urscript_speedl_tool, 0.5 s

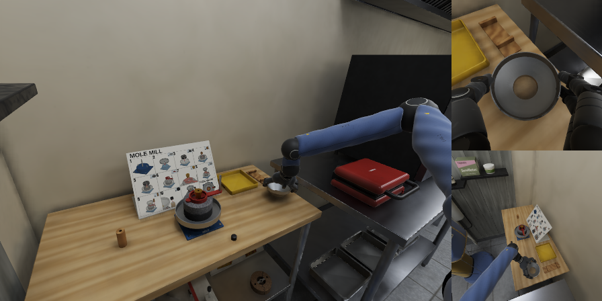R 320 601 963, 9 75 65, 99 0 -14, 124, tips 0 -76 177, 15 71 178, -15 71 178. Base. Camera 666, 2 39 92, 100 -5 0

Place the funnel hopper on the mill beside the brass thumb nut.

speedl(in_tool([0.088, -0.024, -0.128, 0.02, 0.00, -0.01]), a=5)
rq_move(73)
set_thumb([0.000, 0.003, -0.001])
set_index([0.000, -0.004, -0.001])
set_middle([0.000, -0.003, -0.001])
set_base([0.000, 0.000, 0.000])
